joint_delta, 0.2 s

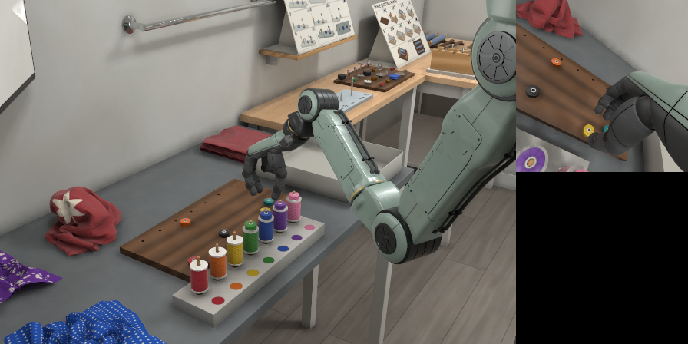R joints 0 21 103 14 -89 -19, 667 70 81, -2 0 -100, 92 40 -1, 36, tips 19 28 149, 31 84 150, 8 84 150, -13 48 79. Torso joints 570. Base. Camera -435 684 701, 80 -43 -41, -47 -88 1

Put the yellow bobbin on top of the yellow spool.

R498481481493550498499t500500500r500500500 B500500500
